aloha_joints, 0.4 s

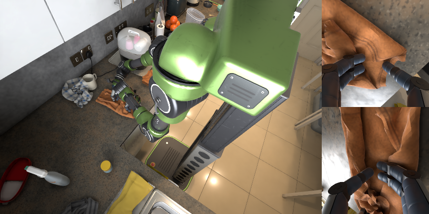R joints -11 44 7 75 -76 52, 574 49 932, -8 49 -87, 15 -86 -49, 6, tips 0 -12 145, 12 11 147, -12 11 147. L joints -22 5 82 29 -111 53, 411 42 928, 5 2 -100, -89 -45 -5, 31, tips 0 21 145, 12 -26 146, -12 -27 146. Torso joints 839. Base. Camera 3 482 1903, 23 -49 -84, -84 -54 9
[-0.381, 0.085, 1.436, 0.504, -1.931, 0.932, 0.24, 0.000, 0.021, 0.145, 0.012, -0.026, 0.146, -0.012, -0.027, 0.146, -0.190, 0.769, 0.120, 1.303, -1.332, 0.915, 0.04, 0.000, -0.012, 0.145, 0.012, 0.011, 0.147, -0.012, 0.011, 0.147, 0.839, 0.000, 0.000, 0.000]

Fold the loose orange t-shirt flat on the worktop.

[-0.383, 0.070, 1.482, 0.515, -1.933, 0.972, 0.00, 0.000, 0.000, 0.138, 0.012, -0.005, 0.142, -0.012, -0.006, 0.142, -0.188, 0.817, 0.027, 1.313, -1.322, 0.869, 0.26, 0.000, -0.024, 0.145, 0.012, 0.027, 0.146, -0.012, 0.028, 0.146, 0.839, 0.000, 0.000, 0.000]
